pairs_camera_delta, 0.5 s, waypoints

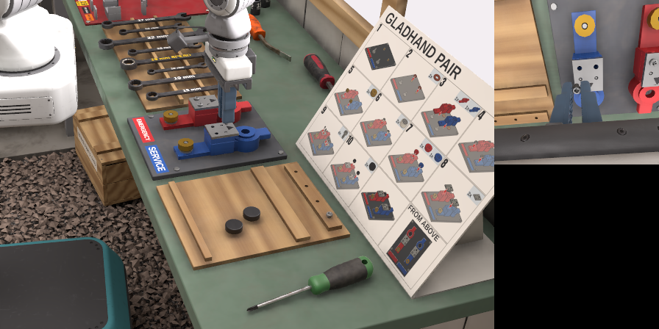R -36 -89 1318, -4 82 57, -34 -55 77, 10. Base. Camera 775, 5 -82 -57

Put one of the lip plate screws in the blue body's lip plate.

position x=-24 y=-1 z=+26 rotation rx=+0.2 ry=-0.2 rz=+0.2 grip=-9 | base forward=+0 left=+0 turn_left=+0.0
